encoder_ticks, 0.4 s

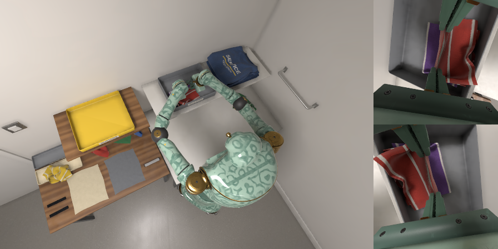R joints 76 7 -45 72 89 -124 -5, 607 -56 1227, 38 16 -91, 92 0 38, 3. L joints 91 15 -74 71 102 -101 -7, 606 48 1226, 37 -16 -91, -93 0 -38, 3. Torso joints 467. Base. Camera -9 398 2344, 32 -24 -92, -46 -88 7
2910,2128,1536,2862,3061,638,1997,3,3085,2218,1202,2856,3212,904,1971,3,467,0,0,2048

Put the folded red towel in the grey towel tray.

2901,2111,1537,2797,2969,737,1895,4,3060,2193,1208,2789,3147,961,1906,3,467,0,0,2048
